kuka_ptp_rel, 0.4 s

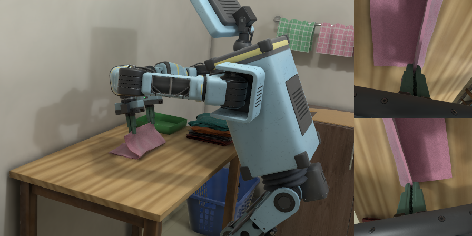R joints 103 21 -80 83 95 -93 -27, 497 -62 896, -26 15 -95, 96 -1 -27, 3. L joints 116 23 -100 86 -78 93 -29, 489 122 897, -27 10 -96, -96 0 27, 3. Torso joints 417. Base. Camera -375 1755 1461, 37 -89 -26, -91 -40 8

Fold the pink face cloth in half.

R: PTP_REL {A1 -0.61, A2 -3.75, A3 -0.22, A4 -10.23, A5 1.00, A6 -1.85, A7 -5.99}
R: GRIP(2.2)
L: PTP_REL {A1 -2.11, A2 -3.50, A3 -0.07, A4 -9.86, A5 1.25, A6 2.02, A7 -6.80}
L: GRIP(1.4)
